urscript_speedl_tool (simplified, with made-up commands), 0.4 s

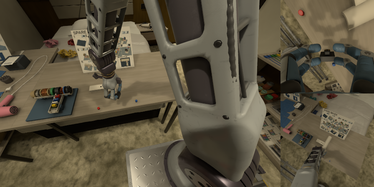R -147 473 379, 0 100 4, 22 -4 97, 24, tips 18 -20 131, 18 20 131, -18 23 132, -18 -23 132. Base. Camera 559, 0 78 63, 100 0 0

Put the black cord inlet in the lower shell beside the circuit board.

speedl(in_tool([0.180, -0.093, -0.021, -0.04, 0.02, -1.16]), a=5)
rq_move(207)
set_thumb([0.000, 0.000, 0.000])
set_index([0.000, 0.000, 0.000])
set_middle([0.000, -0.005, -0.003])
set_ring([0.000, 0.009, -0.007])
set_base([0.000, 0.000, 0.000])
